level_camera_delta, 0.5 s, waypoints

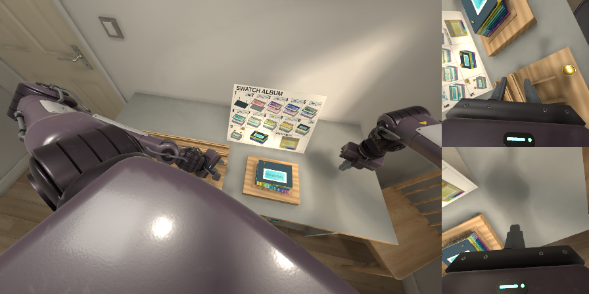R 494 593 269, 0 100 0, 85 0 -53, 0. L -12 647 302, 45 84 30, -60 53 -60, 37. Base. Head 39 58. Camera 753, 0 85 53, 100 0 0

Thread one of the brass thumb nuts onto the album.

R500500500500500500500 L480510467474471521500 B500500500
